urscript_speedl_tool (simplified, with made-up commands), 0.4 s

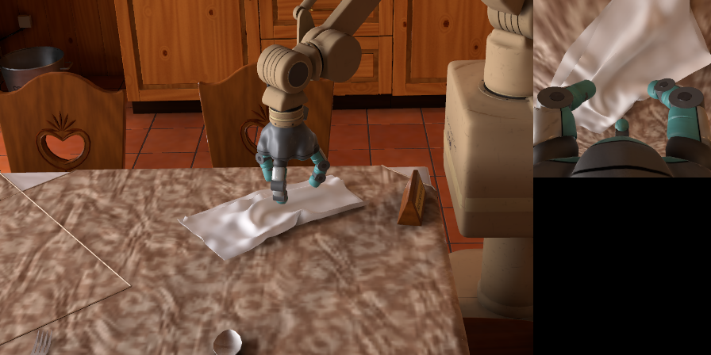R 1 765 1415, -1 100 1, 68 1 -73, 75, tips 0 -49 120, 41 24 120, -41 24 120. Camera 1603, -2 47 88, 100 5 0

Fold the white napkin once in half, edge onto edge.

speedl(in_tool([0.020, 0.006, 0.074, -0.02, 0.00, 0.48]), a=5)
rq_move(108)
set_thumb([0.000, 0.000, 0.000])
set_index([0.000, 0.000, 0.000])
set_middle([0.000, 0.000, 0.000])
